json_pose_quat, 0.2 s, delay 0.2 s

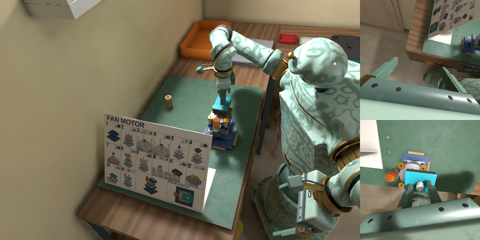R 405 -175 1048, 0 0 -100, -17 -99 0, 34. L 401 340 1136, 43 -26 -86, -50 -87 1, 110. Base. Camera 617 565 1728, -3 -70 -72, -98 15 -11
{"right": {"position": [0.405, -0.175, 1.048], "rotation": [0.001, 0.996, -0.084, -0.002], "gripper": 0.034}, "left": {"position": [0.401, 0.340, 1.136], "rotation": [0.070, 0.933, -0.248, 0.251], "gripper": 0.110}, "base": [0.000, 0.000, 0.000]}

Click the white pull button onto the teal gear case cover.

{"right": {"position": [0.405, -0.175, 1.054], "rotation": [0.001, 0.997, -0.084, -0.003], "gripper": 0.060}, "left": {"position": [0.401, 0.340, 1.135]}}
